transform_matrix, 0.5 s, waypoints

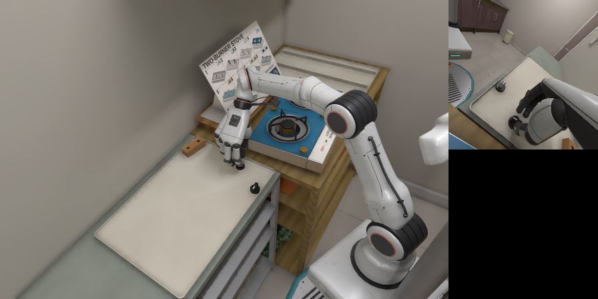R 607 124 54, 0 1 -100, -41 91 0, 21, tips 21 45 176, 34 87 178, 9 87 178, -14 57 94, -30 55 85. Base. Camera -77 595 942, 60 -36 -71, -58 -81 -8
matrix: -0.910 -0.414 0.001 0.607 -0.414 0.910 0.005 0.124 -0.003 0.004 -1.000 0.054; gripper: 0.021; thumb: 0.021 0.045 0.176; index: 0.034 0.087 0.178; middle: 0.009 0.087 0.178; ring: -0.014 0.057 0.094; little: -0.030 0.055 0.085
base: 0.000 0.000 0.000

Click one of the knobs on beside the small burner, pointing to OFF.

matrix: -0.910 -0.414 0.001 0.606 -0.414 0.910 0.006 0.124 -0.003 0.005 -1.000 0.035; thumb: 0.022 0.046 0.177; index: 0.034 0.088 0.178; middle: 0.009 0.088 0.178
